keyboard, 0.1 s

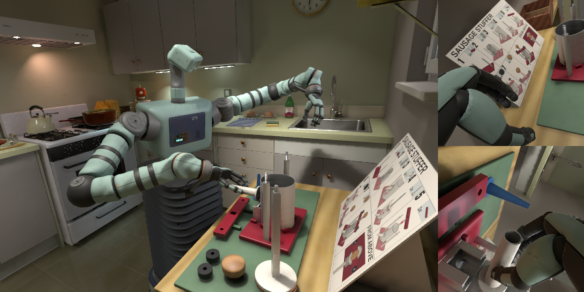R 54 338 675, 76 45 -46, 52 0 85, 16, tips 13 22 104, 18 51 105, 4 50 105. L 341 187 909, -33 94 -9, -27 0 96, 39, tips 13 -13 104, 18 -65 106, 4 -65 105. Base. Camera 448, -2 28 96, 100 6 0

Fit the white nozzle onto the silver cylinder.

R> f1 x15
